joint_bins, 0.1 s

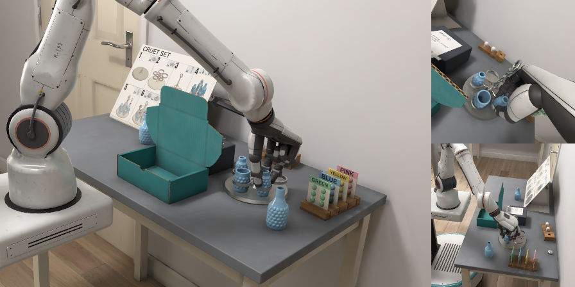R joints 45 13 116 40 41 -96, 519 -298 865, 0 0 -100, 100 4 0, 22, tips 21 43 177, 34 84 179, 9 87 178, -14 61 79, -31 59 72. Torso joints 426. Base. Camera -476 -986 1388, 71 62 -35, 68 -73 8

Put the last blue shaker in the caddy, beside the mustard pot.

128 128 128 128 128 128 13 128 128 128 128 128 128 128 128 128 128 128 128 128 128 128 128 128 128 128
